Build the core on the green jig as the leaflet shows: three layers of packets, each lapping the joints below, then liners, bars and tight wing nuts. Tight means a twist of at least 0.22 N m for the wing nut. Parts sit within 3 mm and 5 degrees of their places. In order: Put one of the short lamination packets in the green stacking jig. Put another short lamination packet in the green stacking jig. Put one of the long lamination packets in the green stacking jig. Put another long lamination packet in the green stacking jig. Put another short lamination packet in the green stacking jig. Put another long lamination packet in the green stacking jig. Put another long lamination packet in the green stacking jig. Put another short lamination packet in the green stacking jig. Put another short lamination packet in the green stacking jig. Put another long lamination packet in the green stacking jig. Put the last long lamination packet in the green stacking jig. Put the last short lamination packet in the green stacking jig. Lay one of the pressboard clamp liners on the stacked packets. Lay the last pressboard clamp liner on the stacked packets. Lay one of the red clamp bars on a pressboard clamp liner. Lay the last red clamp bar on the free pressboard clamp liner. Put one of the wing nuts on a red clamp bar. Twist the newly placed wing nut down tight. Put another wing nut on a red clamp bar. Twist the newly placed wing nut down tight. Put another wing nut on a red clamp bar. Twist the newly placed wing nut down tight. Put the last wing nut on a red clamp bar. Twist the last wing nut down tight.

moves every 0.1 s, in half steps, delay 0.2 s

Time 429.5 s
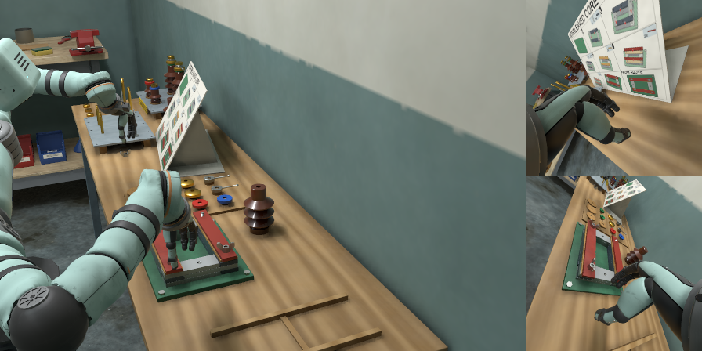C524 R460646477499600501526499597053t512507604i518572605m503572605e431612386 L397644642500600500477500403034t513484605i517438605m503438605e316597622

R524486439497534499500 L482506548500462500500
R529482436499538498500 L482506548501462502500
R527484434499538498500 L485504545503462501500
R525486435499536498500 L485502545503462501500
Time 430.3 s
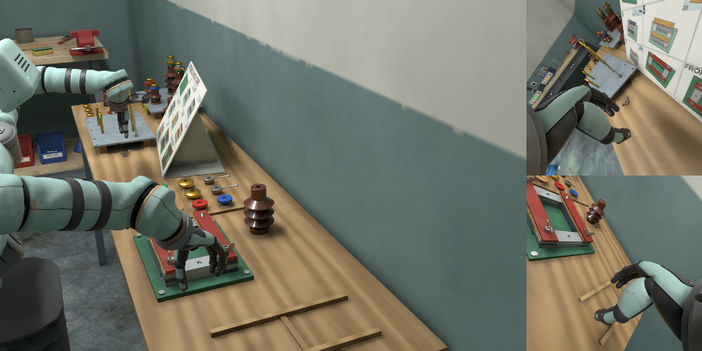C524 R472641451500600501572500569053t512507604i518572605m503572605e402575389 L390648663500600500535500406035t513484605i517438605m503437605e324598625

R503494484500508500500 L483510545503462501500
L483512544503462501500
L485514543502462499500
L485518543502464499500e548506505
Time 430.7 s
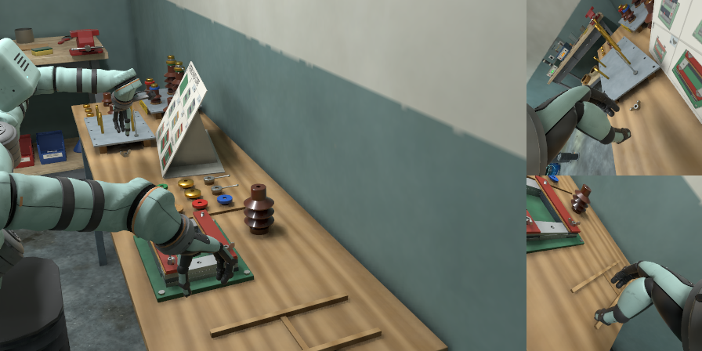C524 R474640445500600500580500560053t512507604i518572605m503572605e400574389 L386651674500600499561500421035t513484605i517438605m503437605e331599626

R497498499 L485524538502464499500
L486526534502462499500
L489530525500466500500
L494530515500472500500
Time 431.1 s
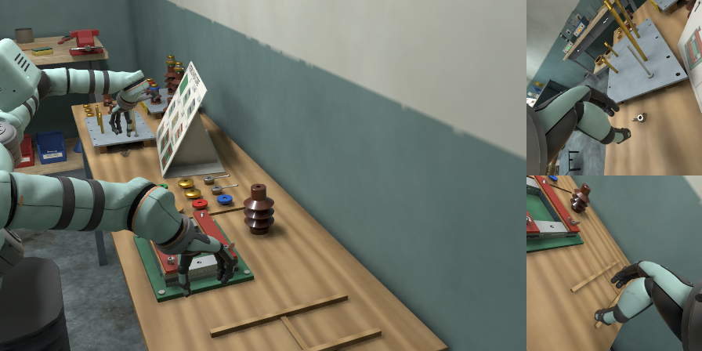C524 R474640445500600500580500560053t512507604i518572605m503572605e400574389 L383655684500600500581500441035t513484605i517438605m503437605e340600628

L496526508502482499500
L498522501502490499500
L497512499
L497502499
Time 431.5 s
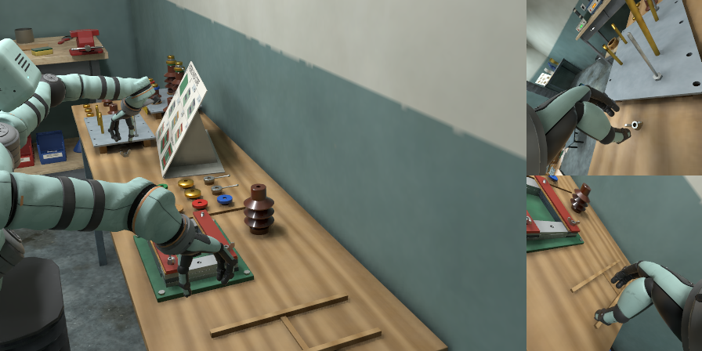C524 R474640445500600500580500560053t512507604i518572605m503572605e400574389 L381663688500600499592500460035t513484605i517438605m503437605e349605628

hold
hold
L499518503501492502500t500501500i500499500
L498540507501486502500
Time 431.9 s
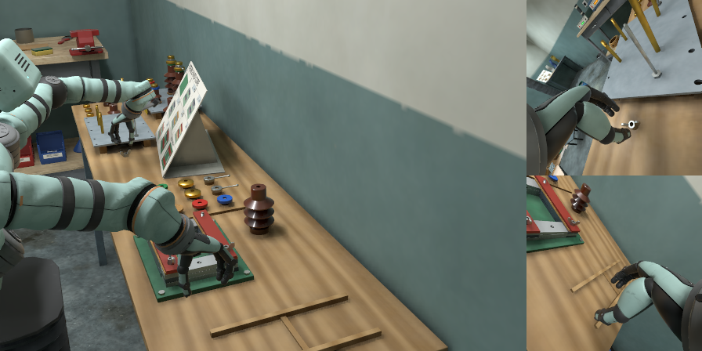C524 R474640445500600500580500560053t512507604i518572605m503572605e400574389 L381665688500600500592500462035t513484605i517438605m503437605e349606628

L499540504500490500500
L498528501
L497516497
L499508496
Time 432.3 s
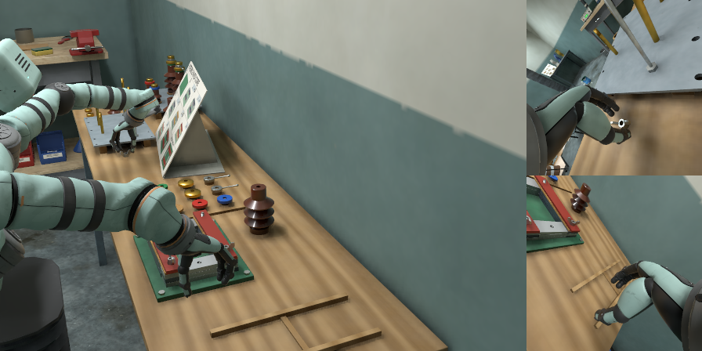C524 R474640445500600500580500560053t512507604i518572605m503572605e400574389 L381673690500600500595500469036t513485605i517437605m503437605e354611629

L499502498
R499498498
hold
Lt500497500i500503500m500503500
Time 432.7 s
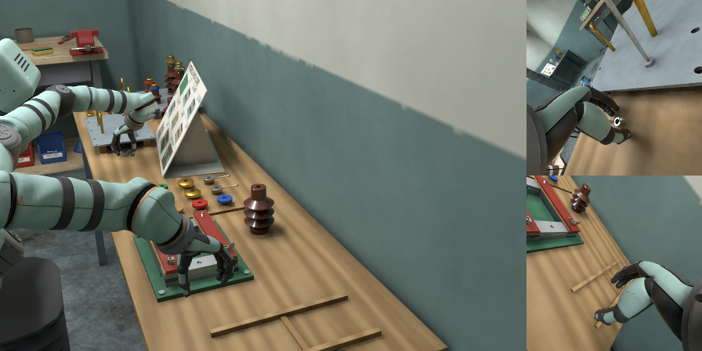C524 R474640445500600500580500560053t512507604i518572605m503572605e400574389 L381675689500600500595500468036t513485605i517437605m503437605e354612629

Lt500495500i500505500m500505500
Lt500495500m500505500
Lt500495500i500505500m500505500
Lt500496500i500505500m500505500
Lt500496500i500505500m500505500
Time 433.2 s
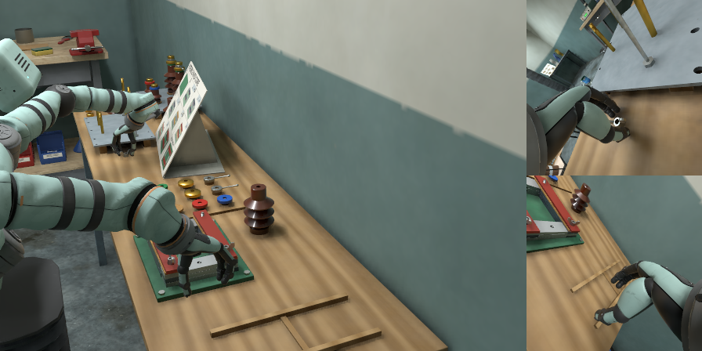C524 R474640445500600500580500560053t512507604i518572605m503572605e400574389 L381675690500600500595500468028t513481605i517441605m503441605e354612629

Lt500496500i500505500m500505500
Lt500496500i500505500m500505500
Lt500496500i500505500m500505500
Lt500495500i500506500m500506500
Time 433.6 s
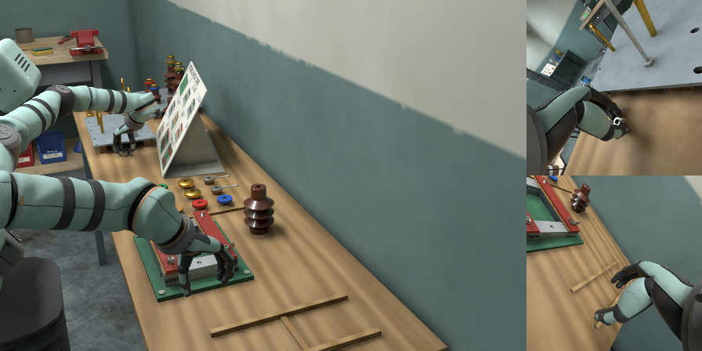C524 R474640445500600500580500560053t512507604i518572605m503572605e400574389 L381675690500600500595500468018t513477605i517446605m503446605e354612629

Lt499500500i500506500m500501500
Li500506500
Lt500495499i500502499m500503499
Lt501490497i500502498m500505498
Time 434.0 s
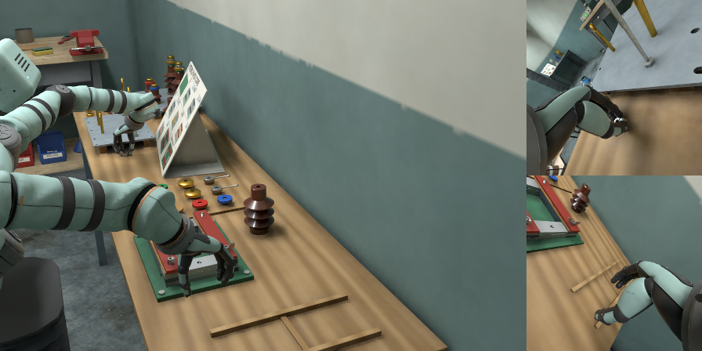C524 R474640445500600500580500560053t512507604i518572605m503572605e400574389 L381675690500600500595500468011t513475605i517452606m503450606e354612629

Lt501492498i500500499m500504499
hold
Li500502500
hold
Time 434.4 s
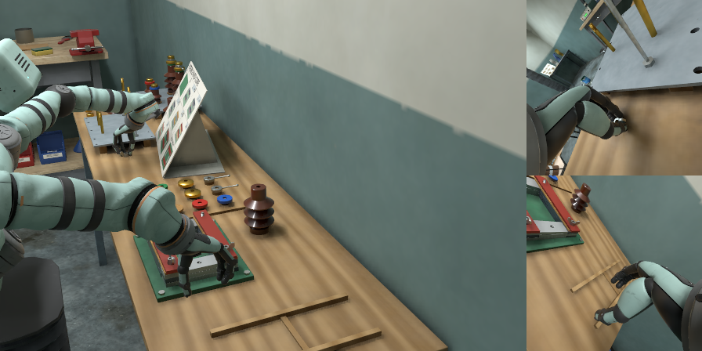C524 R474640445500600500580500560053t512507604i518572605m503572605e400574389 L381675690500600500595500468009t513473605i517453605m503450606e354612629

hold
hold
hold
L497498497
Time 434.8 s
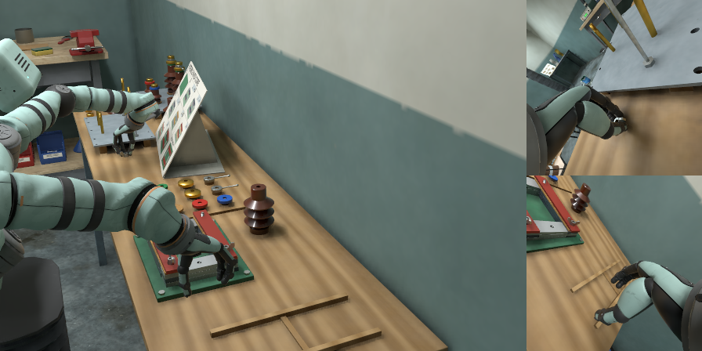C524 R474640445500600500580500560053t512507604i518572605m503572605e400574389 L381675690500600500595500468009t514473605i518453606m503450606e354612629

hold
L497498499
hold
hold
L499472496500504500500t499494499i500502499m501504498
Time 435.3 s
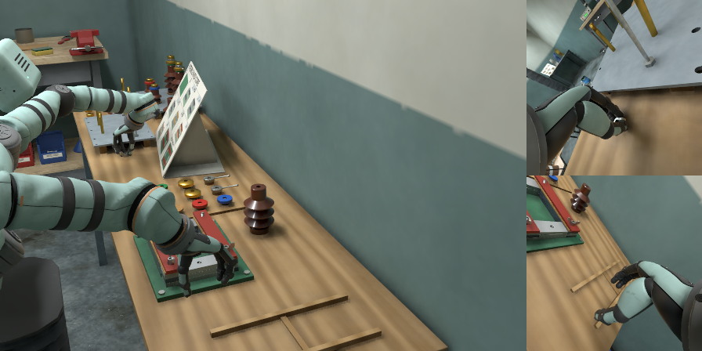C524 R474640445500600500580500560053t512507604i518572605m503572605e400574389 L381675689500600500595500468009t514473605i518453606m503450606e354612629

L502446493500510500500
L512428473502518499500m501505498
L526420450500526500500t499493498
L536430431500528500500
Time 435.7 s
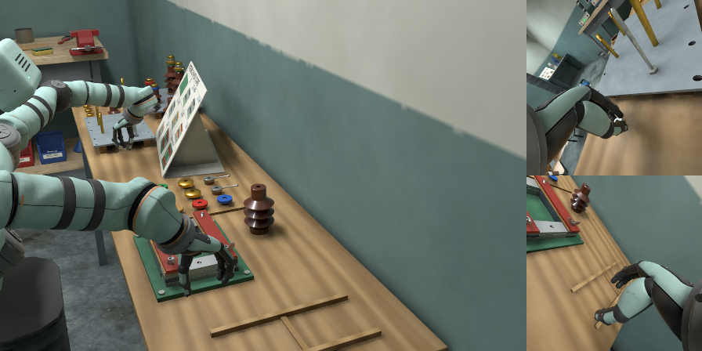C524 R474640446500600500580500560053t512507604i518572605m503572605e400574389 L382668688500600500593500463010t513474605i518453605m503450606e352609629

L545450420500530500500
L549466412498530501500
L551476410498530501500
L552484407498530501500
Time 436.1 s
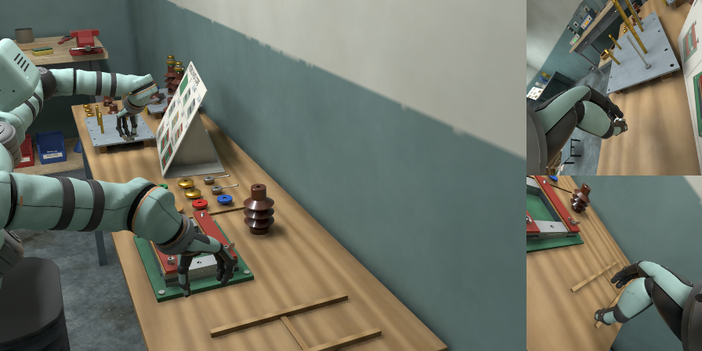C524 R474640445500600500580500560053t512507604i518572605m503572605e400574389 L391655673500600501582501443009t513473605i518453605m503450606e344600627

L551488405498528501500
L551492405498528501500
L552496407498530501500
L554498407498530501500
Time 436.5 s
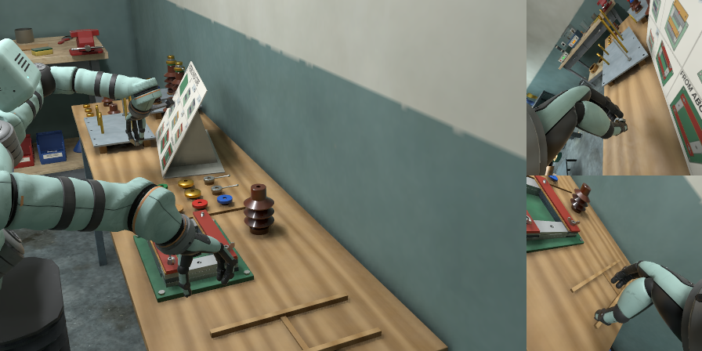C524 R474640445500600500580500560053t512507604i518572605m503572605e400574389 L402652653500600501568501426009t513473605i518453605m503450606e344597627

L554498407497530499500
L551498405497530499500e554486486
L551498405498530501500
L551496405498530501500
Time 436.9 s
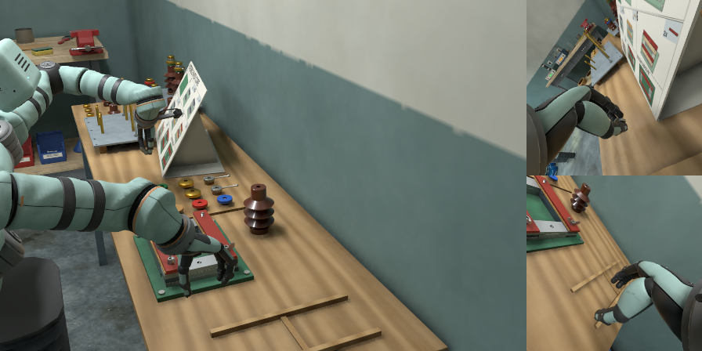C524 R474640445500600500580500560053t512507604i518572605m503572605e400574389 L414652633500600501549501413009t513473605i518453605m503450606e352595625

L552498407498530501500
L554498407497530499500t501493498
L552498407497530499500
L550498408498530501500e567488461
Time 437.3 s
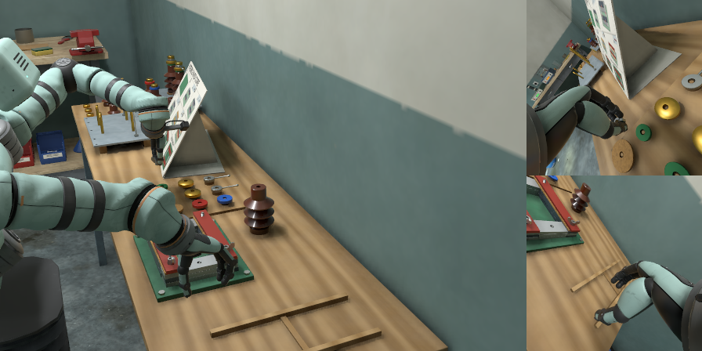C524 R474640445500600500580500560053t512507604i518572605m503572605e400573389 L426652612499600501528501404009t513473605i518453605m503450606e366593621

L550498408500530500500
L551496410499530498500
L552496409497530499500
L552498409497532499500
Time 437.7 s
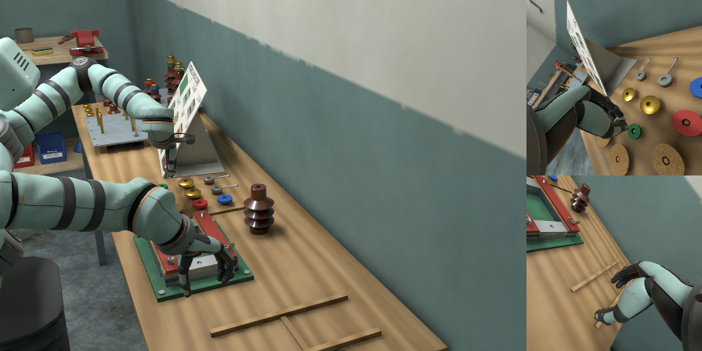C524 R474640445500600500580500560053t512507604i518572605m503572605e400573389 L438652592499600501505501400009t514473605i518453605m503450606e381590613

L551498410497530499500
L551496410497530499500
L549498410499530498500
L543498421499526498500e544516448
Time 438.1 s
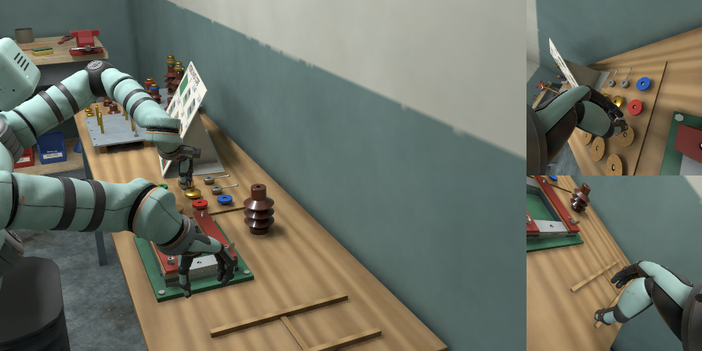C524 R474640445500600500580500560053t512507604i518572605m503572605e400573389 L450652571499600500482500402009t514473605i518453605m503450606e394590601

L536498436499522498500t499494499
L524502458499516498500
L513502477497510499500
L503502491
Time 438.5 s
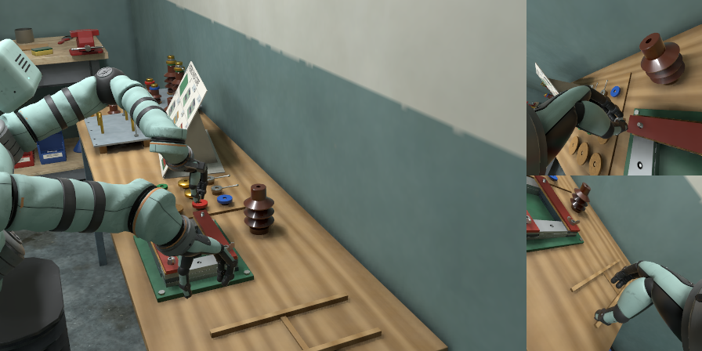C524 R474640445500600500580500560053t512507604i518572605m503572605e400574389 L459653555499600501464501407009t514473605i518453605m503450606e403592589

hold
hold
hold
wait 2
L497498503
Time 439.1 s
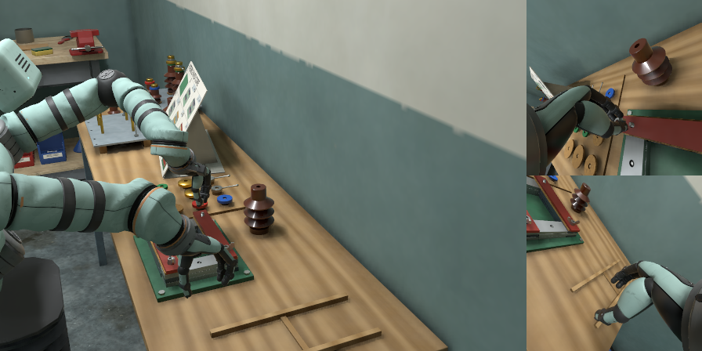C524 R474640445500600500580500560053t512507604i518572605m503572605e400574389 L461653553499600500461500408009t514473605i518453605m503450606e405593587

L497498505
L497496503
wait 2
L503508497503500503500
L508518493506500506500
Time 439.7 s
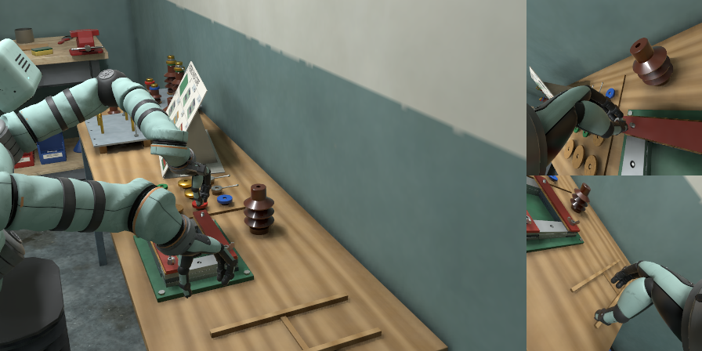C524 R474640445500600500580500560053t512507604i518572605m503572605e400574389 L461653553499600500461500408009t514473605i518453605m503450606e405593588

L504518494
L499514498
L499510503
L497506503
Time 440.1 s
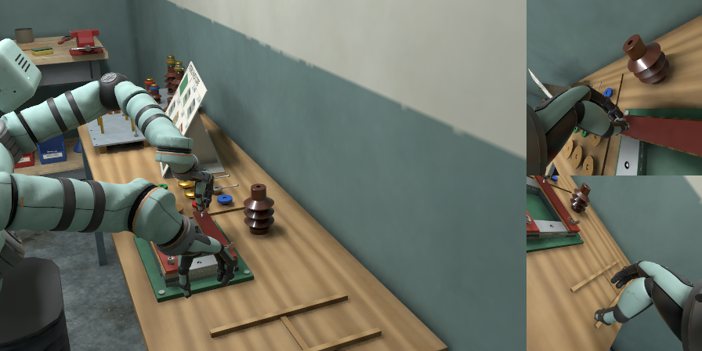C524 R475640445500600500580500560053t512507604i518572605m503572605e400574389 L462657552496600503461501408009t514473605i518453605m503450606e407594584

L496504501
L498502501
L498502501
L498502501
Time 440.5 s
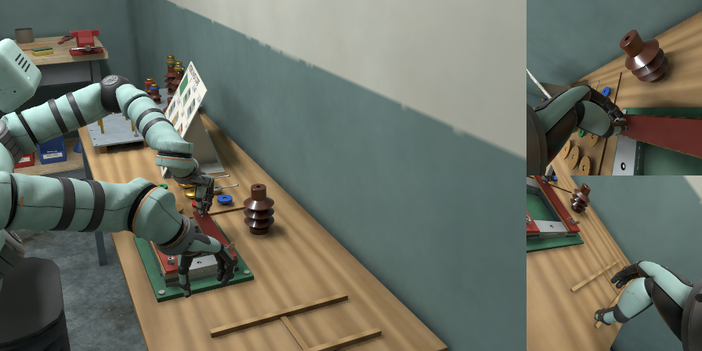C524 R474640445500600500580500560053t512507604i518572605m503572605e400573389 L462659552496600503461501408009t514473605i518453605m503450606e407596584

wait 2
L498500501t500497499i500501500m500503499
Lt500501500i500500501m500501500
Li500499500m500499500
Lt500502500i500498500m500498500
Lt500502500i500497499m500497500
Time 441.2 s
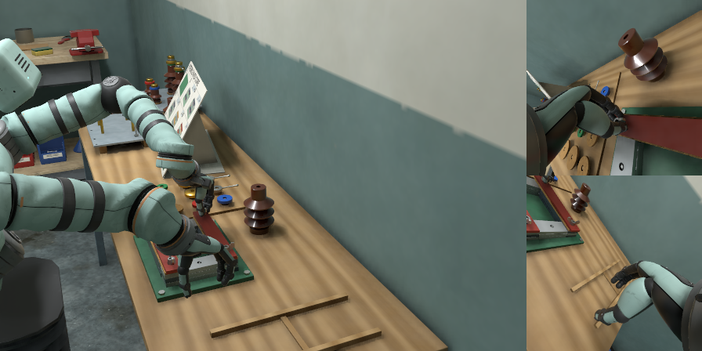C524 R474640445500600500580500560053t512507604i518572605m503572605e400574389 L462660552497600503461501408010t514474605i518453606m503450606e408596584

Lt500503500i500496500m500497500
Lt500507500i500490500m500492499
Lt500507499i500489500m500492499
Lt499505499
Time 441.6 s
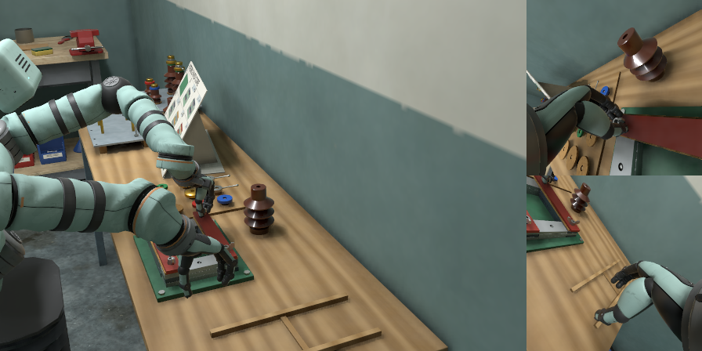C524 R474640445500600500580500560053t512507604i518572605m503572605e400574389 L462660552496600503461501408015t513476605i518450605m503447607e408596584

hold
hold
hold
L489494512499500498500t500503500i500497500m500497500
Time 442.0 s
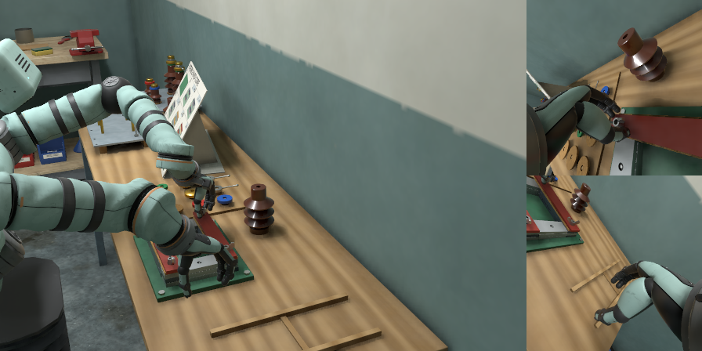C524 R474640445500600500580500560053t512507604i518572605m503572605e400574389 L462660552497600503461501408031t513482604i518440605m503439606e408596584

L477490533496500493500
L476490543496500493500
L490492541
L509494533
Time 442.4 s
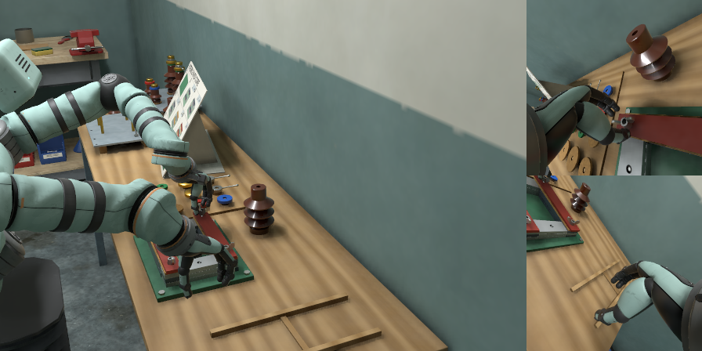C524 R474640445500600500580500560053t512507604i518572605m503572605e400574389 L460659557500600501461501408035t513484604i518437605m503437606e405596589

L523496526e500512506
L530496515e508518498
L536498501t501496500e515514482
L530498484t503495500
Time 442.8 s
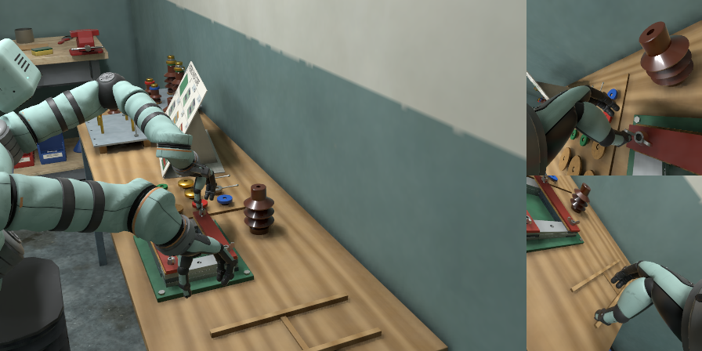C524 R474640445500600500580500560053t512507604i518572605m503572605e400574389 L463659563500600501461500408040t511488604i518437605m503436606e403596593

L519498468
L504498461
L486498463t504500501
L470498472t503502501
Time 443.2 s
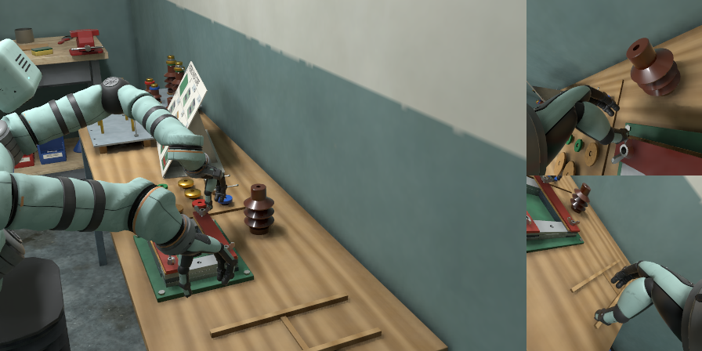C524 R474640445500600500580500560053t512507604i518572605m503572605e400574389 L468659559500600501461500408033t511482604i518437605m503436606e406598588

L460498488t502504501
L459498505t500505501
L464498520t498506500
L475498533t496505500
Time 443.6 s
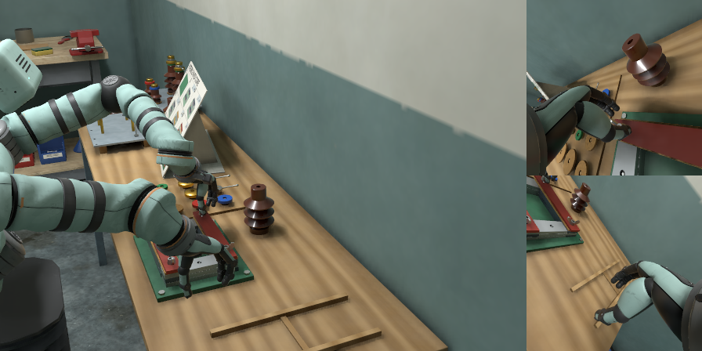C524 R474640445500600500580500560053t512507604i518572605m503572605e400574389 L463659554500600501461501408033t517481605i518437605m503436606e406596587

L490498541t494504499
L509498539t494500499
L524498530t495497499
L535496516t497494500
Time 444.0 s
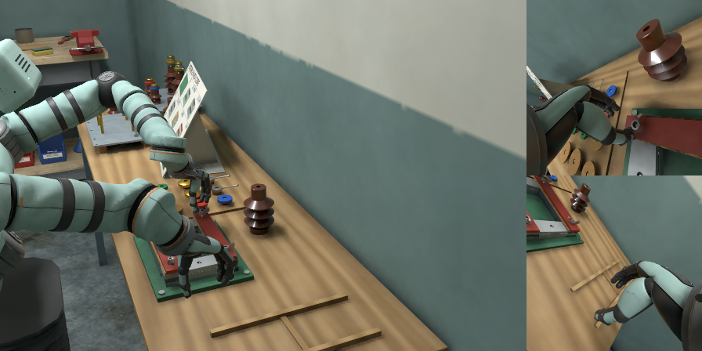C524 R474640445500600500580500560053t512507604i518572605m503572605e400574389 L459659561500600501461501408042t515491605i518437605m503436606e403595593

L537496498t499493500e517518482
L532498481t502492500
L519498468499500498500t504493500
L503498463t506496500
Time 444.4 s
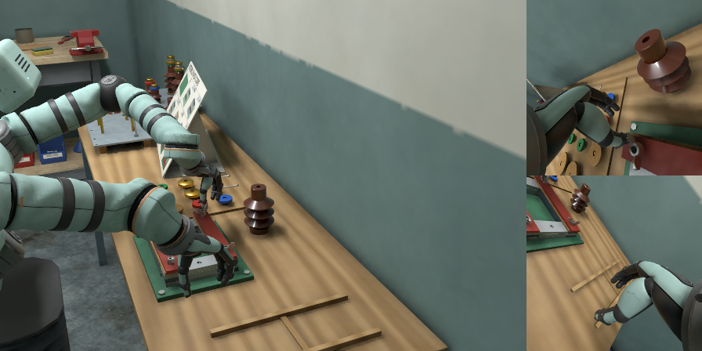C524 R474640445500600500580500560053t512507604i518572605m503572605e400574389 L466659562500600501461500408039t507487604i518437605m503436606e404597592

L486498463t506499500
L471498469t505502501
L460498486t503505501
L458498505t501506501
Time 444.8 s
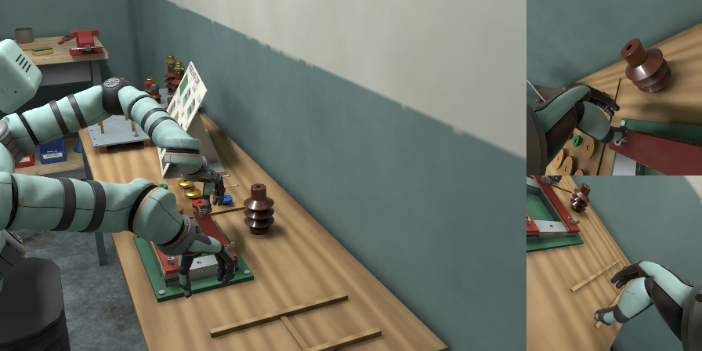C524 R475640445500600500580500560053t512507604i518572605m503572605e400574389 L467659555500600500461500408030t513479604i518437605m503436606e407598586

L463498521t499506501
L477498533t497506500
L492498540t495504500
L509498539t494501500
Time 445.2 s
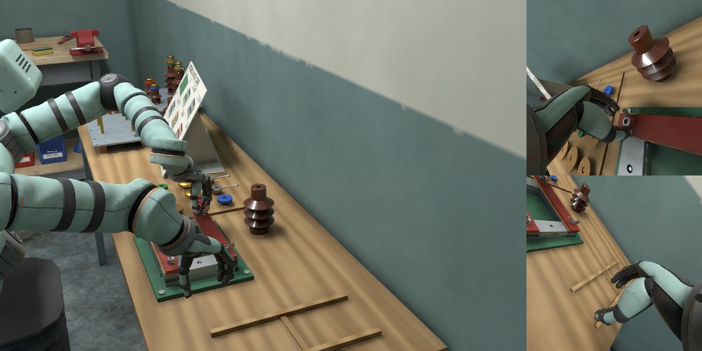C524 R474640445500600500580500560053t512507604i518572605m503572605e399574389 L459659556501600500461501408036t518485605i518437605m503436606e405596590

L525498532t494497500
L535498516t496494499
L537498498t499492499
L532498481t502492499
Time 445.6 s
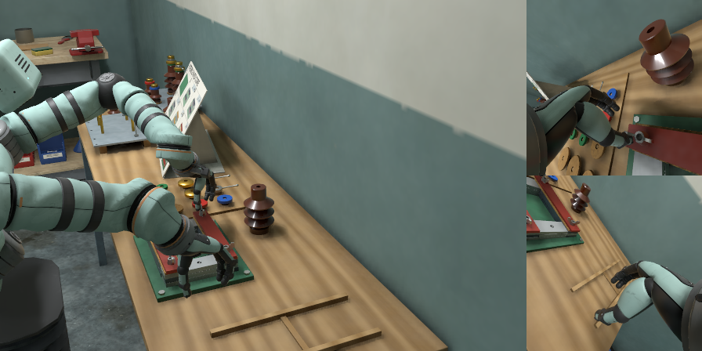C524 R474640445500600500580500560053t512507604i518572605m503572605e400574389 L463659563500600500461500408043t510492605i518437605m503436606e402596594

L521496468t504494500
L502496461t506496500
L484498463t506500501e510508484
L470498472t505502501
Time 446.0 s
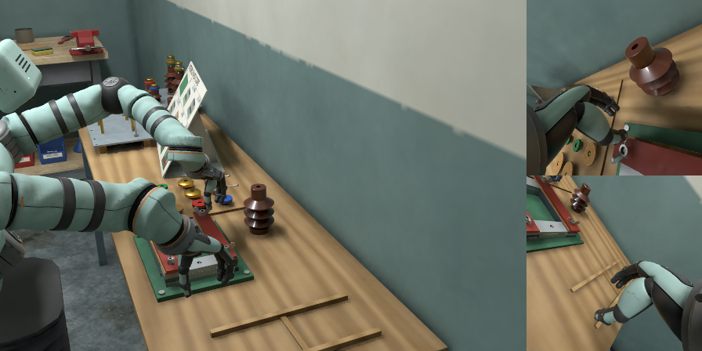C524 R474640445500600500580500560053t512507604i518572605m503572605e400574389 L468659559500600500461500408033t509481603i518437605m503436606e406598588

L460498488t503505501
L459498505t501506501
L463498523t499506501
L476498535t497506501
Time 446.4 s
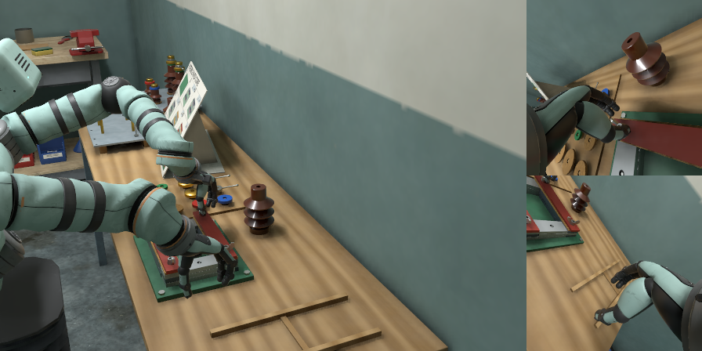C524 R474640445500600500580500560053t512507604i518572605m503572605e400573389 L462659554501600500461501408032t516480604i518437605m503436606e406597587

L492498540t495504500
L511498539t494500500
L526498529t494497499
L535498516t496494499
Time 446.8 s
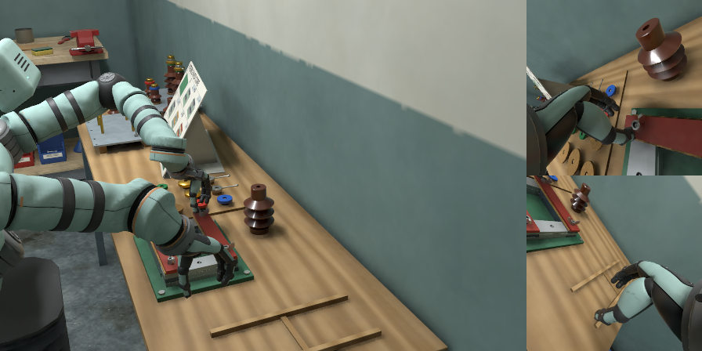C524 R474640445500600500580500560053t512507604i518572605m503572605e400573389 L459659561500600500461500408042t516491605i518437605m503436606e403596593

L537498498t499492499
L531498479t502492500
L519498467t504494500
L500498462t505496500
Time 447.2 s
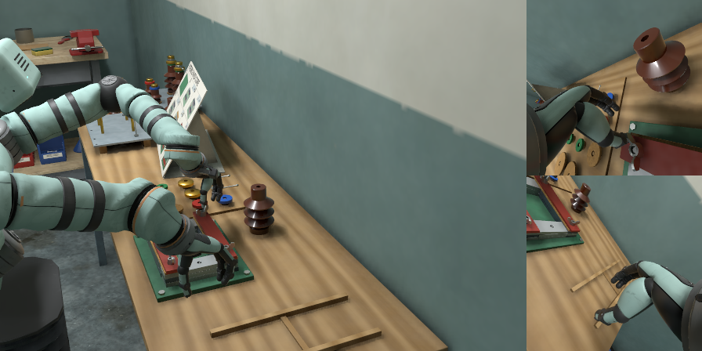C524 R474640445500600500580500560053t512507604i518572605m503572605e400573389 L467660562500600500461500408038t507487604i518437605m503436606e404598591

L484498463t506500500
L470498474t505503501
L460498488t504505501e494500513
L461498502t501506501e492504520
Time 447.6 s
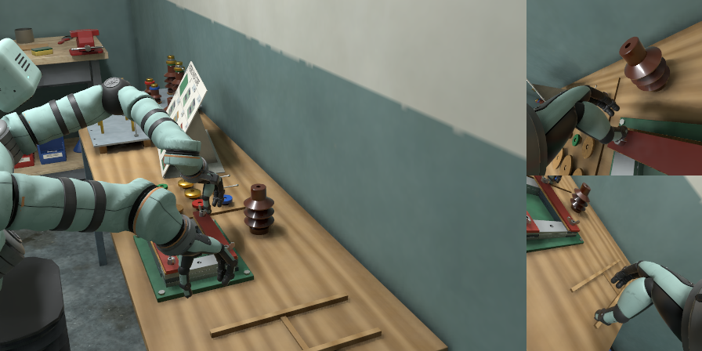C524 R475640445500600500580500560053t512507604i518572605m503572605e400573389 L466660555500600500461500408030t513479603i518437605m503436606e407598586

L470498516t499506501
L482496521t497506501
L489498516t495504500
L494498513t494502500
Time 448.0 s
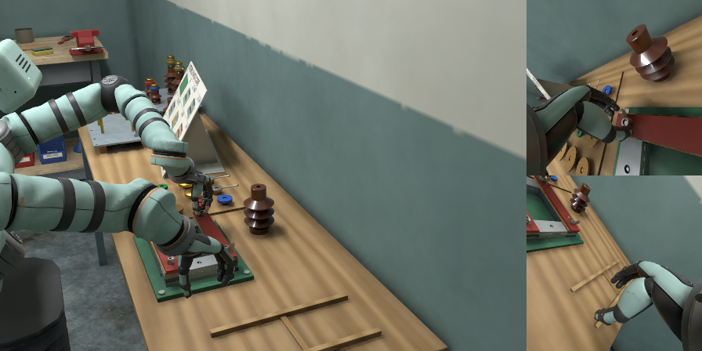C524 R474640445500600500580500560053t512507604i518572605m503572605e400574389 L460660556501600500461501408036t518485605i518437605m503436606e405597590

Lt494500499
Lt494498499
Lt495496499
hold
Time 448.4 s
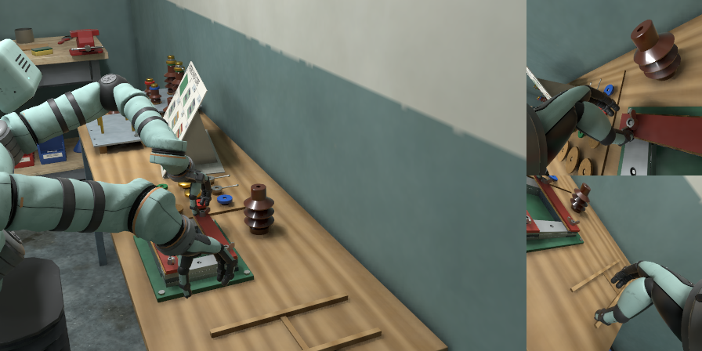C524 R474640445500600500580500560053t512507604i518572605m503572605e400574389 L459660557500600500461500408041t514490605i518437605m503436606e404597591

Lt497495500
Lt497495500
Lt498494500
hold
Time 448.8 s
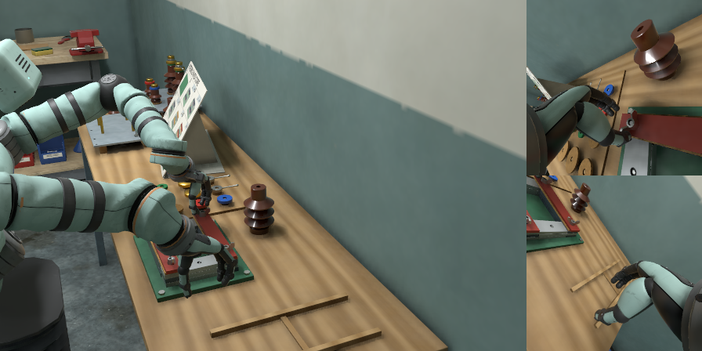C524 R474640445500600500580500560053t512507604i518572605m503572605e400574389 L459660557500600500461501408039t511488604i518437605m503436606e404597591

hold
L500496513t500496499
L501496523
L508496525
